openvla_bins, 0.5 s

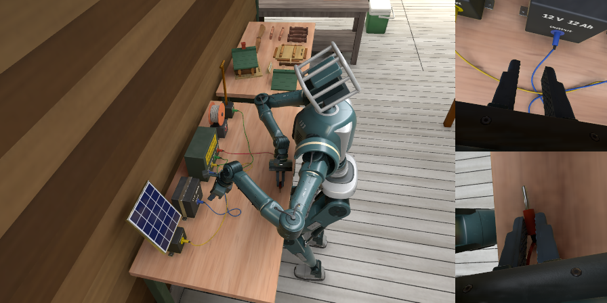R 259 161 1628, 2 97 23, -99 -2 15, 12. L -68 187 1425, -42 56 71, 25 -68 69, 27. Base. Camera 1298, -9 -72 -69

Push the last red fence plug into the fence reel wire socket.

99 63 139 134 180 178 0 128 128 128 128 128 128 62 128 128 128
